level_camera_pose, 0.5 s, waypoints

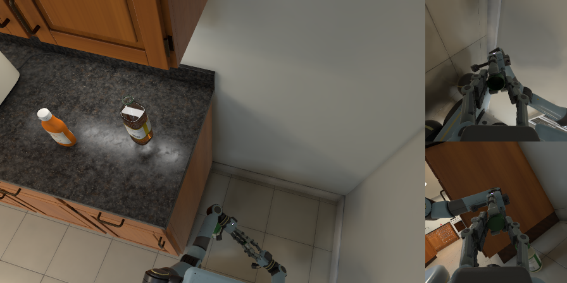R 177 1719 313, -72 -33 61, 43 48 77, 35. L 173 1717 319, 73 35 -59, 41 -91 -4, 36. Camera 2039, 0 88 47, 100 0 0
R544930328428467561543548577035 L543929330573535441541409496036

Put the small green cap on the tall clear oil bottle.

R544930328429466561543548577024 L543929330572535441541409496099
